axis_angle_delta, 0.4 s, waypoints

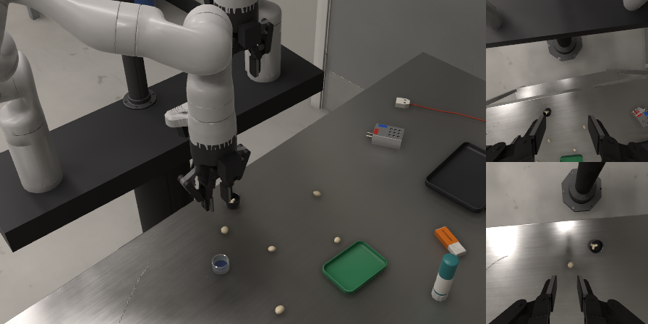R 533 -165 99, -1 0 -100, 0 100 0, 30. L 404 -14 219, 0 0 -100, 12 99 0, 60. Camera 1144 -566 855, -59 44 -68, 62 79 -2

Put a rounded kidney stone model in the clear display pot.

right position: 0.5 0.7 -3.1; rotation: 0.71 -0.70 -0.08 0.4
left position: -2.3 2.4 2.1; rotation: 0.76 0.65 0.10 0.4; gripper: 8.5
